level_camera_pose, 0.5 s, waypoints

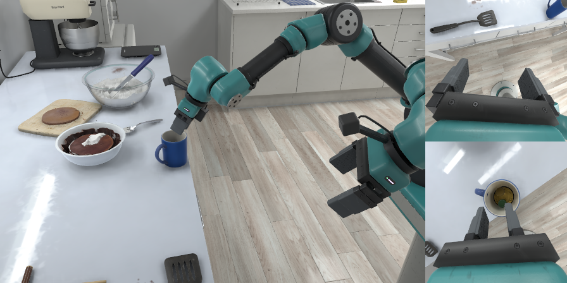R -92 550 996, -46 88 9, 33 7 94, 33. L 219 391 510, -60 75 26, 26 -13 96, 94. Camera 691, 0 52 85, 100 -1 0
R477637499454588509533507594033 L555598378440575526526487596094

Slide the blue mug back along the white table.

R475644502416553503504501600094 L555598377
